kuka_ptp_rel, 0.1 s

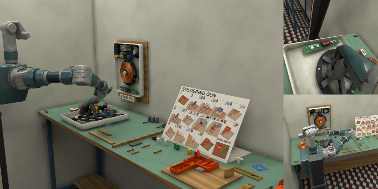R joints 102 56 -122 98 -48 78 83, 409 -215 28, -12 -9 -99, -60 80 0, 13, tips 18 27 106, 18 67 108, 6 43 74, -10 41 64, -22 40 58. Torso joints 612. Base. Camera -513 -1896 605, 61 76 -22, 78 -63 -1

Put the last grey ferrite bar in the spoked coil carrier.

PTP_REL {A1 1.14, A2 -0.08, A3 0.76, A4 1.16, A5 0.46, A6 0.63, A7 1.22}
GRIP(13.3)
